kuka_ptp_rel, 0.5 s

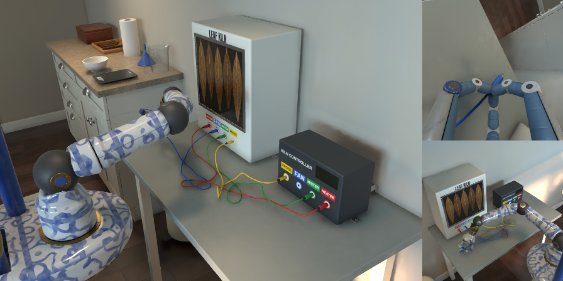R joints 2 79 75 77 123 -44 -150, 516 468 46, -4 61 -79, 85 44 30, 1, tips 0 -9 132, 5 3 129, -8 7 133. Torso joints 537. Base. Camera -9 -946 758, 42 78 -46, 87 -50 -5

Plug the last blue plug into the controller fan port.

PTP_REL {A1 15.27, A2 -9.86, A3 -0.75, A4 16.36, A5 0.80, A6 7.26, A7 10.60}
GRIP(0.0)
SET_index({index_x -0.2, index_y 0.0, index_z 0.3})
SET_middle({middle_x -0.9, middle_y 0.2, middle_z 1.2})
SET_torso({t1 -0.9})
